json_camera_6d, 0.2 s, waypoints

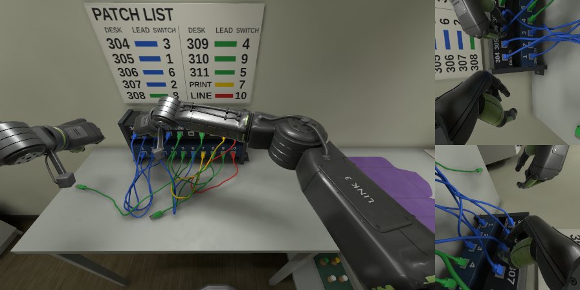R -225 -36 589, 0 19 98, -100 -9 1, 3, tips 18 32 124, 18 56 126, 7 45 63, -10 43 56, -22 42 51. L -409 0 518, -55 24 80, -62 52 -58, 16, tips 15 -25 124, 15 -69 125, 6 -43 74, -10 -40 66, -22 -39 59. Base. Head 0 42. Camera 1351, 0 -75 -66
{"right": {"position": [-0.225, -0.036, 0.589], "rotation": [-0.086, 0.978, -0.189, -0.996, -0.085, 0.014], "gripper": 0.003, "thumb": [0.018, 0.032, 0.124], "index": [0.018, 0.056, 0.126], "middle": [0.007, 0.045, 0.063], "ring": [-0.010, 0.043, 0.056], "little": [-0.022, 0.042, 0.051]}, "left": {"position": [-0.409, 0.000, 0.518], "rotation": [0.556, 0.819, 0.143, -0.621, 0.524, -0.583], "gripper": 0.016, "thumb": [0.015, -0.025, 0.124], "index": [0.015, -0.069, 0.125], "middle": [0.006, -0.043, 0.074], "ring": [-0.010, -0.040, 0.066], "little": [-0.022, -0.039, 0.059]}, "base": [0.000, 0.000, 0.000], "head": [0.000, 0.726]}

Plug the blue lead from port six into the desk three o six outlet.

{"right": {"position": [-0.225, -0.036, 0.590], "rotation": [-0.077, 0.981, -0.178, -0.997, -0.076, 0.013], "gripper": 0.006, "thumb": [0.018, 0.029, 0.124], "index": [0.018, 0.059, 0.126], "middle": [0.006, 0.044, 0.064], "ring": [-0.011, 0.043, 0.056], "little": [-0.021, 0.041, 0.052]}, "left": {"position": [-0.409, 0.000, 0.518], "rotation": [0.555, 0.820, 0.141, -0.622, 0.522, -0.583], "gripper": 0.015, "thumb": [0.015, -0.025, 0.124], "index": [0.015, -0.068, 0.125], "middle": [0.006, -0.043, 0.073], "ring": [-0.010, -0.040, 0.065], "little": [-0.021, -0.039, 0.059]}, "base": [0.000, 0.000, 0.000], "head": [0.000, 0.726]}
